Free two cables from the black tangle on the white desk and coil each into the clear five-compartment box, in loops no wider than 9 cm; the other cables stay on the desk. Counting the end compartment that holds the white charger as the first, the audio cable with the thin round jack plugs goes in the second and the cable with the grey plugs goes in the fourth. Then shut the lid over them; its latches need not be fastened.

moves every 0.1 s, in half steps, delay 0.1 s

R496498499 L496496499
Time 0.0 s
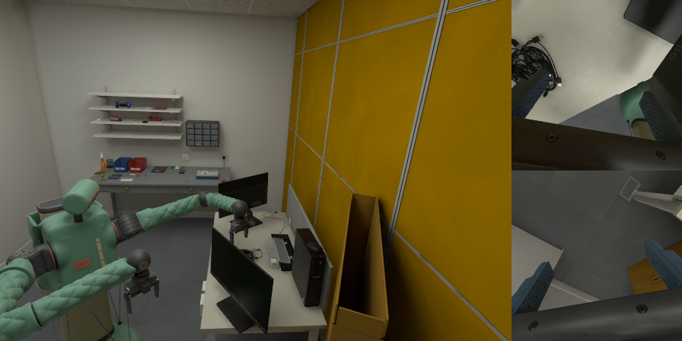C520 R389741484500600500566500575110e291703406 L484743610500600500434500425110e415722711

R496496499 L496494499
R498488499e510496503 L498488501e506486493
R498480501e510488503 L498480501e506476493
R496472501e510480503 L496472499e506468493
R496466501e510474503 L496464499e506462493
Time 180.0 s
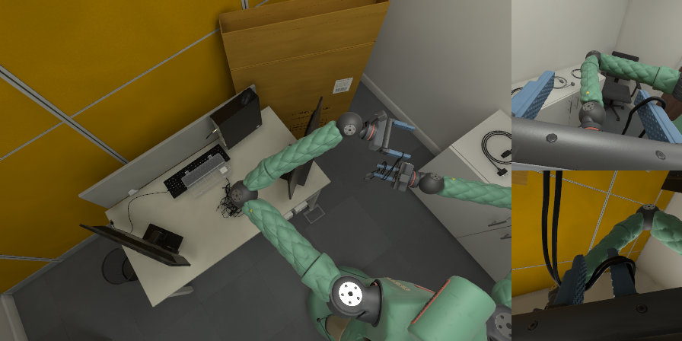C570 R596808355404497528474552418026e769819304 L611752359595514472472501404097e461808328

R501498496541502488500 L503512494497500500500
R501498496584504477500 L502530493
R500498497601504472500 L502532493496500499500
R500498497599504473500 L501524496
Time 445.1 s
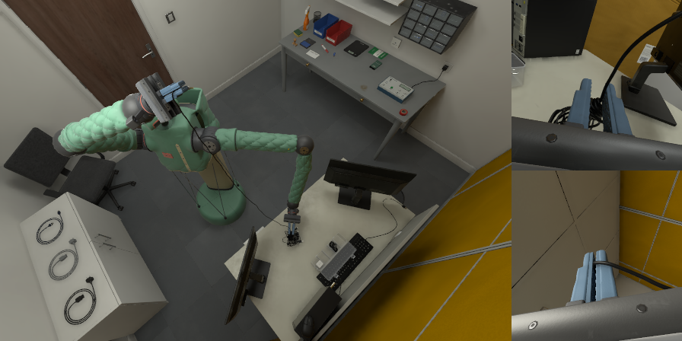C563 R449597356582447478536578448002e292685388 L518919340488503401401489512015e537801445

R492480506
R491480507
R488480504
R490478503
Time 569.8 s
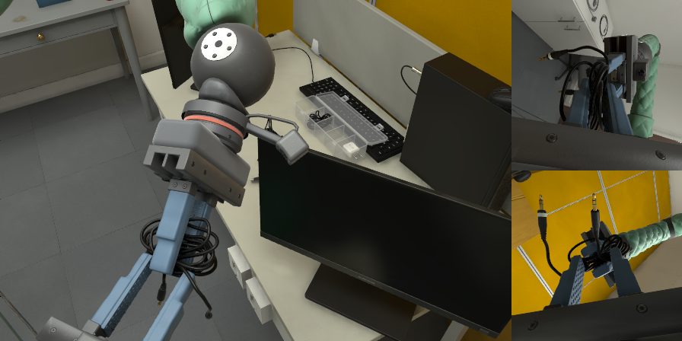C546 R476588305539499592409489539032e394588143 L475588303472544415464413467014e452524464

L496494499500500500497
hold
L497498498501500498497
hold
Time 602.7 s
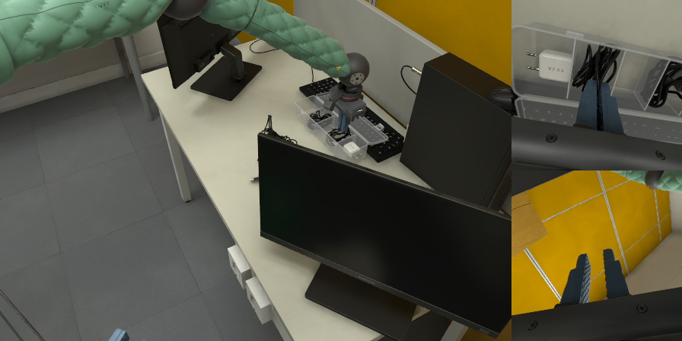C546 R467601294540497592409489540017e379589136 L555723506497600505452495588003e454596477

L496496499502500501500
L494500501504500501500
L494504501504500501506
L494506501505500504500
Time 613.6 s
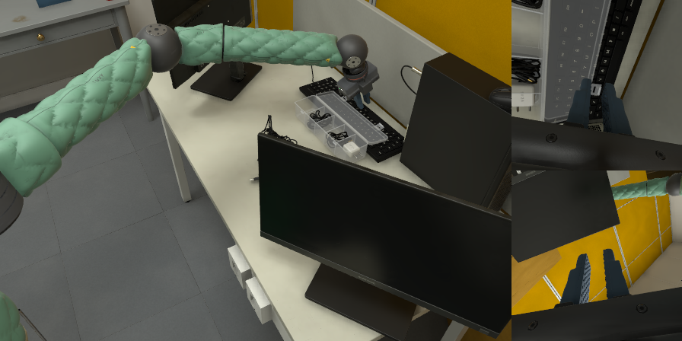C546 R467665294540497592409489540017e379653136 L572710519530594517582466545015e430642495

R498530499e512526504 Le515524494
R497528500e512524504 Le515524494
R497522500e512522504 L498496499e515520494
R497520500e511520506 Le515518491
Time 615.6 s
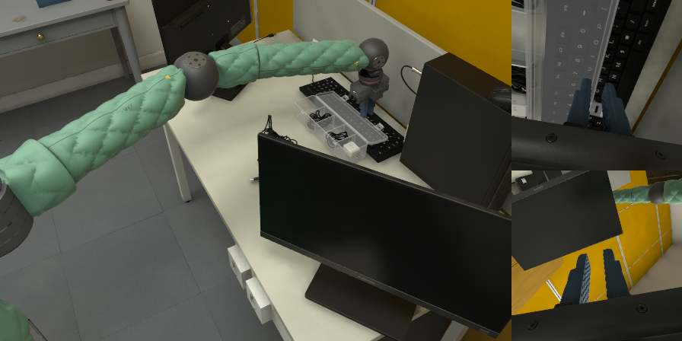C546 R467676294540497592409489540017e379663136 L577724522505600502587495548015e455652477

L496516499
L497514498
L496508499
hold
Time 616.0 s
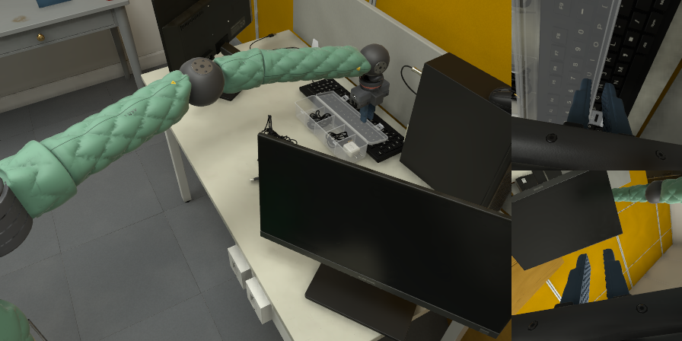C546 R467676294540497592409489540017e379663136 L577728522505600502587495548015e456653476

hold
L494494498
hold
hold
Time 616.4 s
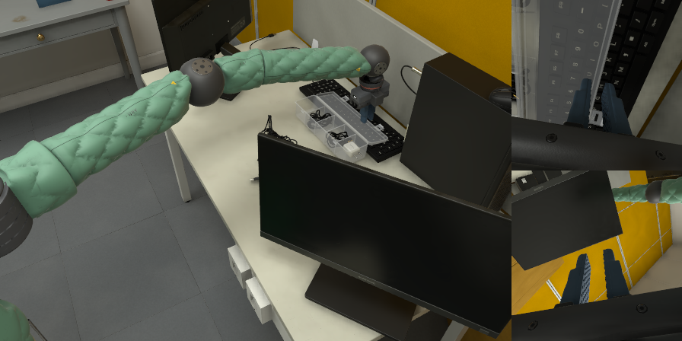C546 R467676294540497592409489540017e379663136 L577728522505600502587495548015e456653476

L497496498500500500497
hold
L494496498
L494496498500500500497
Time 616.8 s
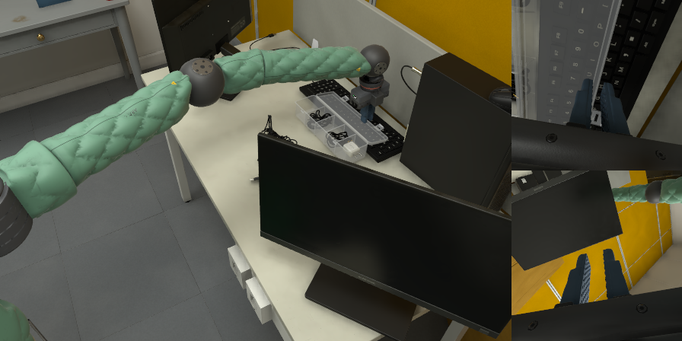C546 R467676294540497592409489540017e379663136 L577728522504600502587495548011e456653476

hold
L497496498500500500497
hold
hold
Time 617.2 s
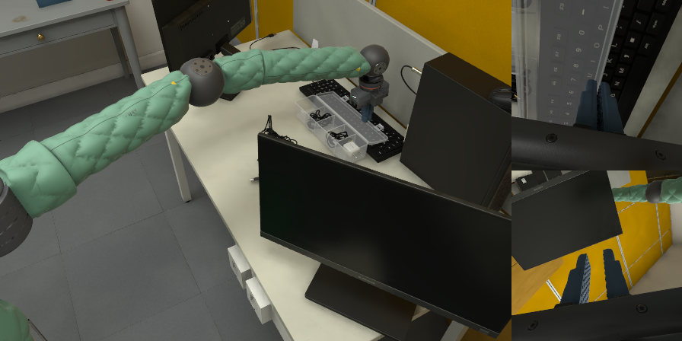C546 R467676294540497592409489540017e379663136 L576728522504600502587495548003e456653476

L498488499
L498482499
L498480499501500498509
L498480499502500497500
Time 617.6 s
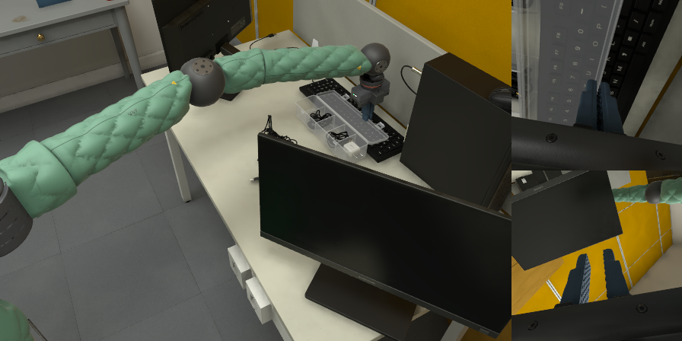C546 R467676294540497592409489540017e379663136 L577726522504600502587495548003e457653476

L497476500506500492500
L497472500507500488500
L496470499509500482500
L495470496513500477500
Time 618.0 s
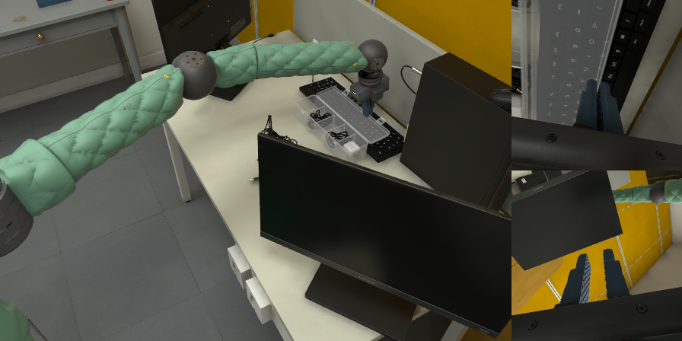C546 R467676294540497592409489540017e379663136 L577722522513599508587485548003e449650482

L492470497516500472500
L492470494515500471500
L492470494516500469500
L489472494517500468500
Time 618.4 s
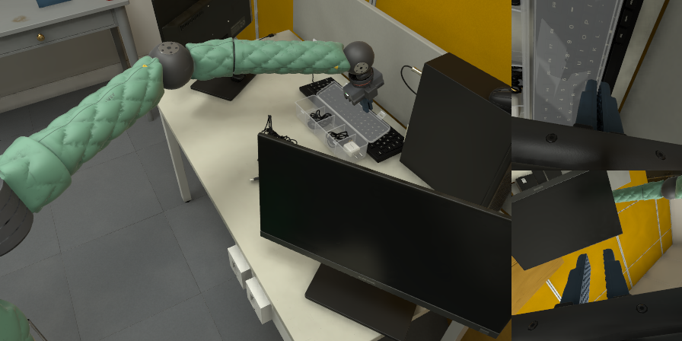C546 R467676294540497592409489540017e379663136 L576716522533592519581461545003e433651493

L488474493517502468500
L486474492517502468500
L486474492517500468500
L483476492517500468500
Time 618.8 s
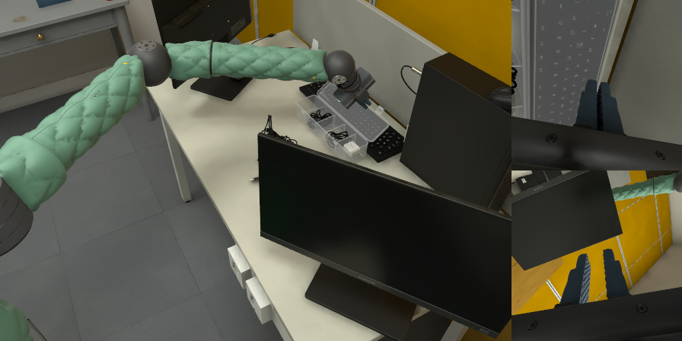C546 R467676294540497592409489540017e379663136 L574711521554578531568437538003e418654501

L482478491517500468500
L483478489517500468500
L481480488517500468500
L481482488516502472500
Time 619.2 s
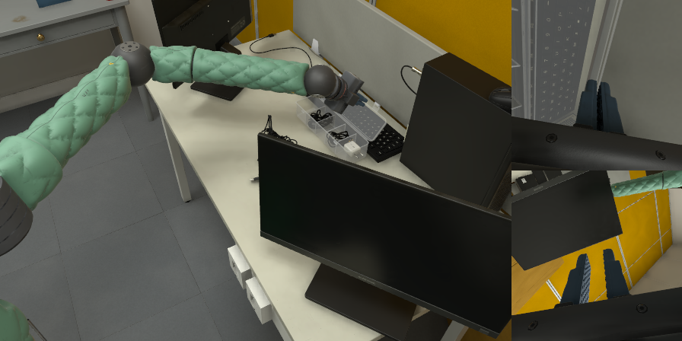C546 R467676294540497592409489540017e379663136 L571707519569561539553420529003e409656504

L486488492511502483500
Le502510497
L497498500
hold
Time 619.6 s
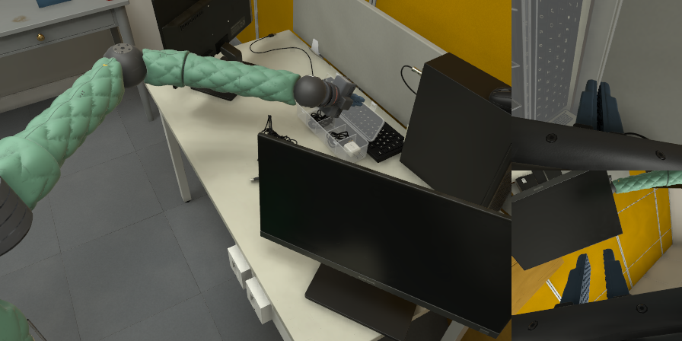C546 R467676294540497592409489540017e379663136 L569706518576550542544414524003e403659506

hold
hold
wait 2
L497498500
hold
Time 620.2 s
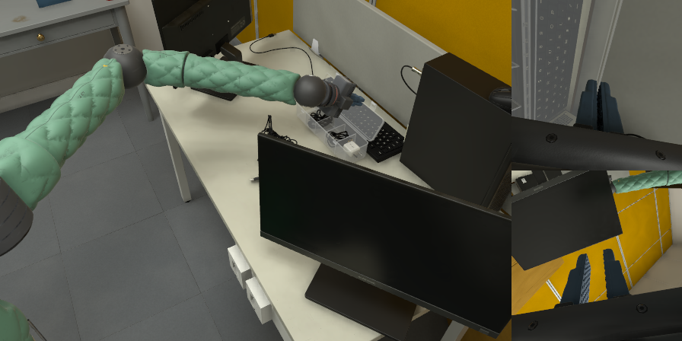C546 R467676294540497592409489540017e379663136 L569706518576550542544414524003e403659506

hold
hold
L494492495503498492500
L488490493507498485500
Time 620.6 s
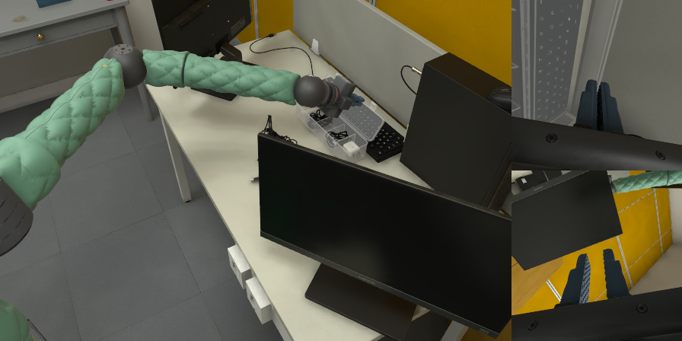C546 R467676294540497592409489540017e379663136 L569706518576550542544413524003e402659506

L483490489507500485500
L480490490507500488500
L480488487505500491500
L479490489
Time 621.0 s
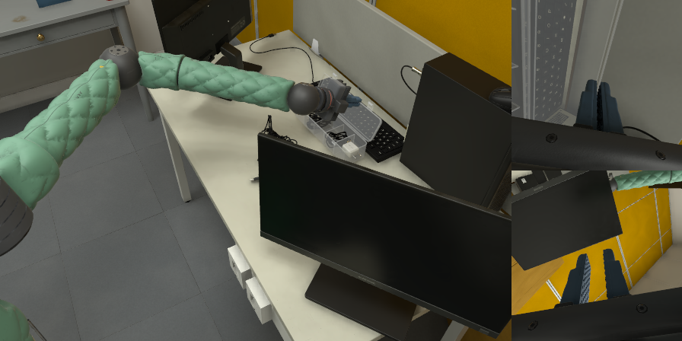C546 R467676294540497592409489540017e379663136 L567705517580540544535408519003e398661507

L479492489
L479494489500500500500
L480494487
L480496487500500500500
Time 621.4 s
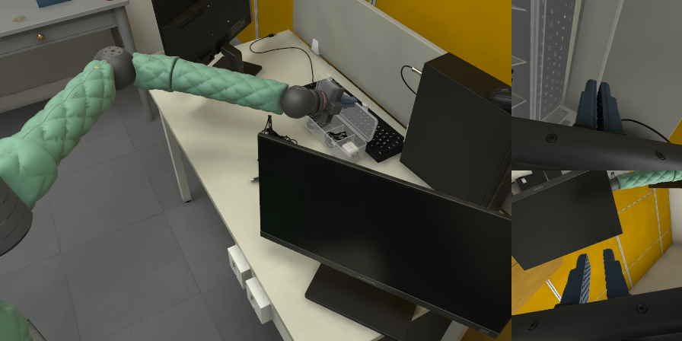C546 R467676294540497592409489540017e379663136 L562703514581538545533407518004e393662508

L480498487
L481500488
L485502491
L488502493
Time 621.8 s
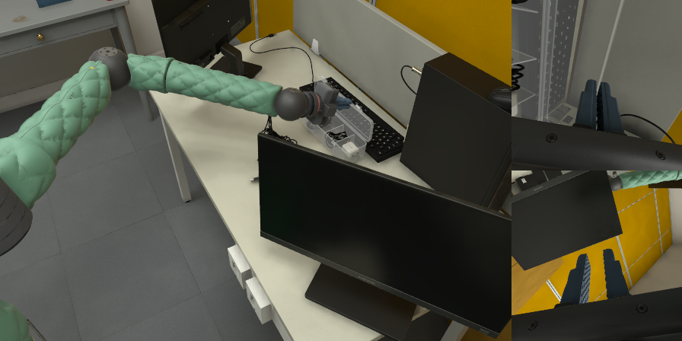C546 R467676294540497592409489540017e379663136 L558703512581537545532407518004e390663509

hold
L497502498
hold
hold
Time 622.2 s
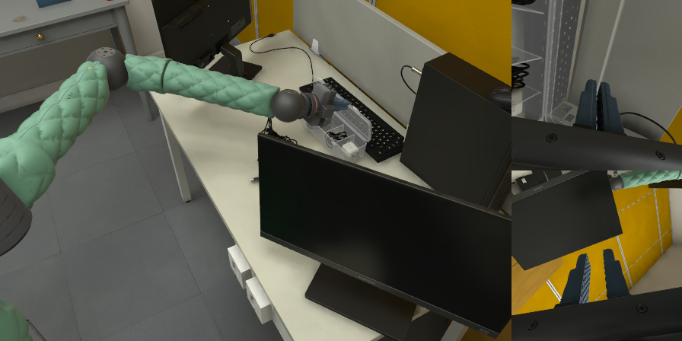C546 R467676294540497592409489540017e380663136 L557703511581537545532407518004e389663509

L498496499500500500500
hold
hold
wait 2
L498494499
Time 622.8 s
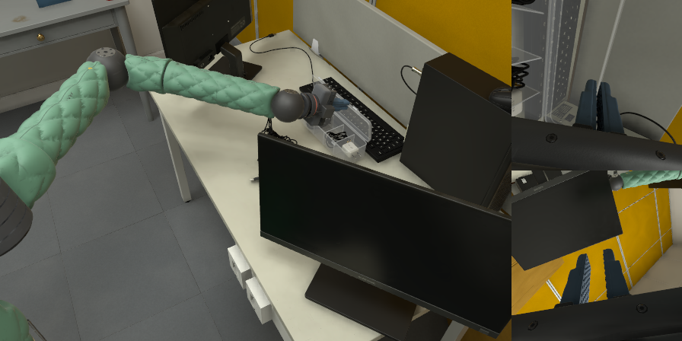C546 R467676294540497592409489540017e379663136 L557703511581537545532407518004e389663509

hold
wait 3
L497496498500500500526
L497498498
L497500498
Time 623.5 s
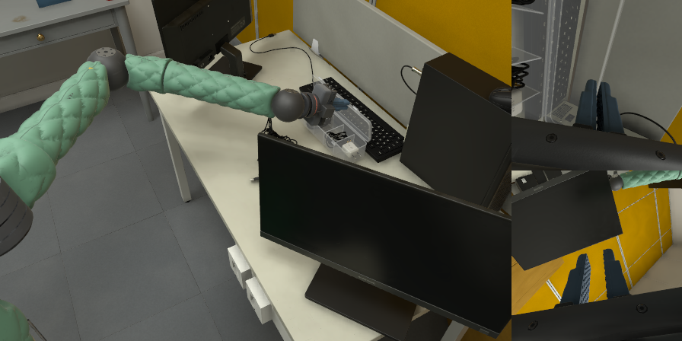C546 R467676294540497592409489540017e379663136 L557703511581537545532407518004e389663509

hold
hold
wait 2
L498494499
L500496500496500505500
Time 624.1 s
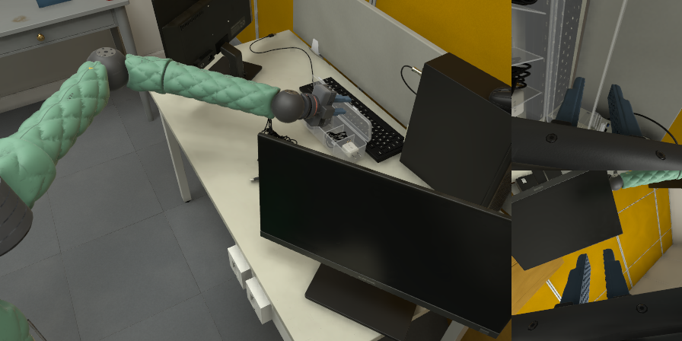C546 R467676294540497592409489540017e379663136 L557704511581537545532407518030e389663509

L500498500493500512500
L497498500491500518500
L497498500490500520500
L500498500487500520500
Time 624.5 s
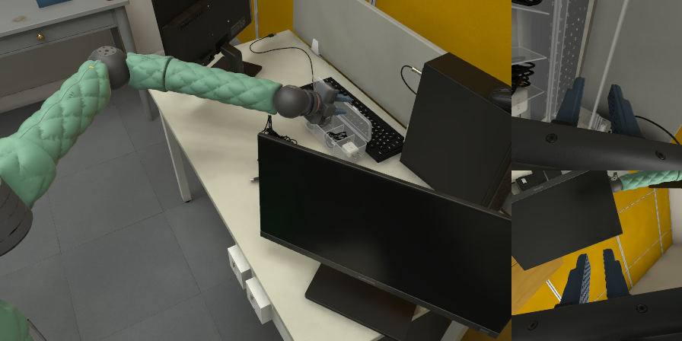C546 R467676294540497592409489540017e379663136 L557704511578546544540411522030e391662509

L500500500484500523500
L500502500485500526500
L498504499486500527500
L498502499489500521500
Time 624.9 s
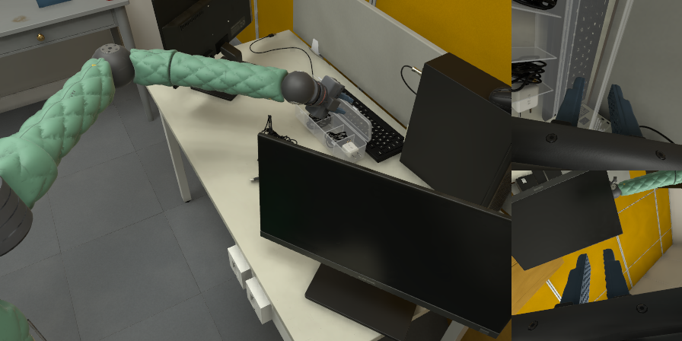C546 R467676294540497592409489540017e379663136 L558706512567565537556424532030e397659508

hold
L497496500498500503500
L496494499
hold
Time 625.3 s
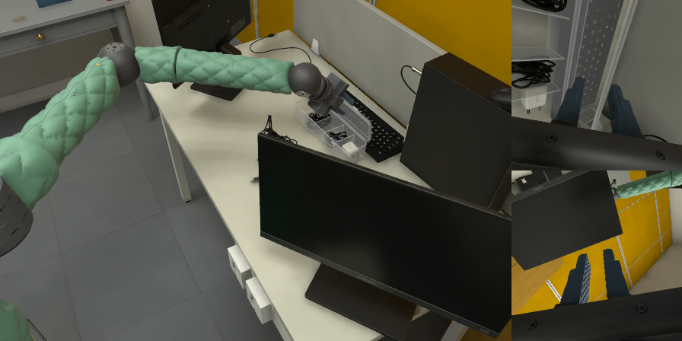C546 R467676294540497592409489540017e379663136 L558706512561571534562430535030e398659507

L494496495499500502497
L485498491498500506500
L477500487498502506495
L477504487500500500500
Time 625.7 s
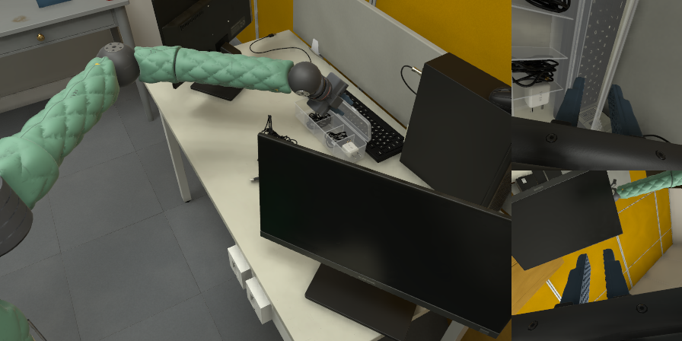C546 R467676294540497592409489540017e379663136 L556706510560573533564432535025e397659508

L477506487501500496500
L478506486502500494500
L479506489505500494500
L480510490505500494500
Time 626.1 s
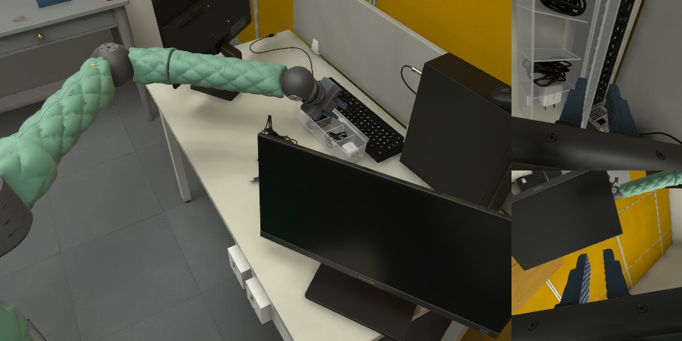C546 R467676294540497592409489540017e379663136 L552708508562571534562430535025e392660509

L482510491503500492497e489510501
L482512491505500491500
L482512491505500491500
L485512491503500492500
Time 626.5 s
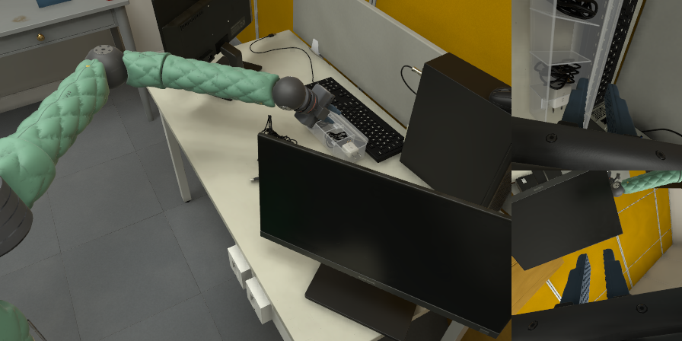C546 R467676294540497592409489540017e379663136 L548712506566566536558425532022e387662509

L488512493503500492500
L488512493505500494500
L489510494
L489510494501500498500
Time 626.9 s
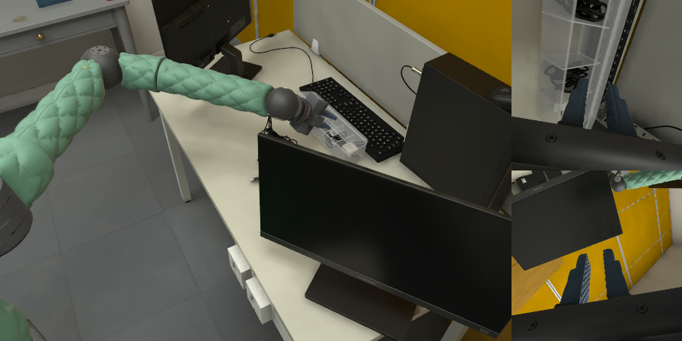C546 R467676294540497592409489540017e379663136 L546715505568562538554422530022e385662510

L492508497
L495502496
hold
hold
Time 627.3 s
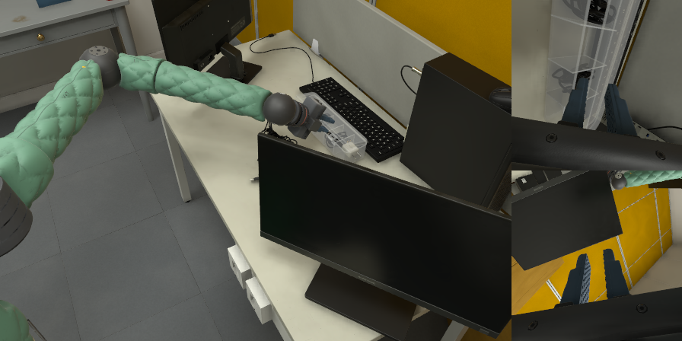C546 R467676294540497592409489540017e379663136 L545717504569562538554421530022e385662510

hold
L497498500
L496500499
L496500499
L496500499
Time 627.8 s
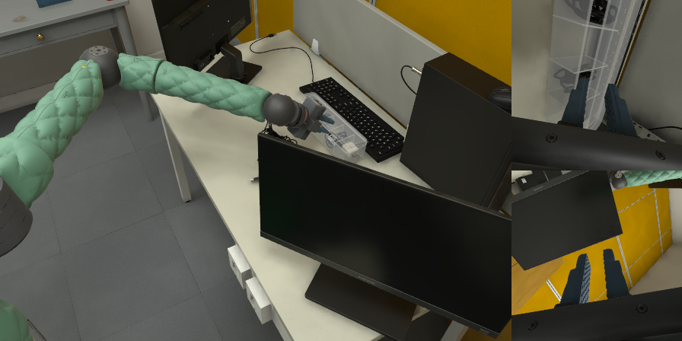C546 R467676294540497592409489540017e379663136 L544718504569562538554421530022e384662510

L496498499
L494498498
L492496497
L492494497
